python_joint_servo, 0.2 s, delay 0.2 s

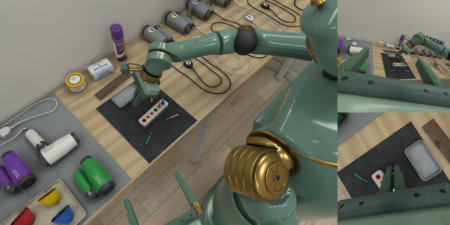R joints 87 -15 -77 58 -136 82 -23, 541 216 72, 17 43 -89, 94 -35 1, 5. L joints -38 6 95 143 -66 79 -64, 224 410 263, 95 -31 -7, -30 -95 11, 110. Torso joints 236. Camera 107 493 816, 37 -38 -85, -70 -72 2
right.servo_j([1.511, -0.260, -1.335, 1.016, -2.382, 1.423, -0.397])
right.gripper.move(0.005)
left.servo_j([-0.664, 0.099, 1.656, 2.497, -1.150, 1.380, -1.122])
left.gripper.move(0.110)
torso.move(0.236)

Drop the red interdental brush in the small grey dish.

right.servo_j([1.453, -0.260, -1.245, 0.821, -2.373, 1.194, -0.412])
right.gripper.move(0.000)
left.servo_j([-0.664, 0.099, 1.656, 2.497, -1.150, 1.380, -1.123])
